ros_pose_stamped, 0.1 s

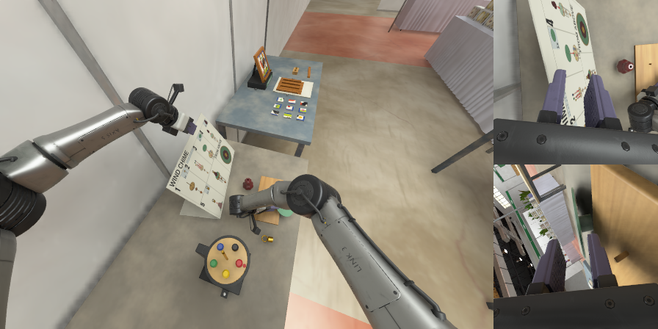R 522 -155 55, 9 -90 -42, 13 43 -89, 28. L 725 160 352, 46 -30 -84, -54 -84 0, 25. Base. Camera 234 -7 750, 60 -6 -79, -9 -100 0
right_pose: {position: {x: 0.5215, y: -0.1546, z: 0.0548}, orientation: {x: 0.033, y: 0.842, z: -0.534, w: 0.073}}
right_gripper: {position: 0.0285}
left_pose: {position: {x: 0.7252, y: 0.1599, z: 0.3525}, orientation: {x: 0.920, y: -0.271, z: 0.273, w: 0.081}}
left_gripper: {position: 0.0246}
base: {forward: 0.0000, left: 0.0000, turn_left: 0.000}

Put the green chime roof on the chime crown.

right_pose: {position: {x: 0.5226, y: -0.1638, z: 0.0506}, orientation: {x: 0.033, y: 0.842, z: -0.533, w: 0.074}}
left_pose: {position: {x: 0.7254, y: 0.1604, z: 0.3528}, orientation: {x: 0.920, y: -0.271, z: 0.273, w: 0.081}}
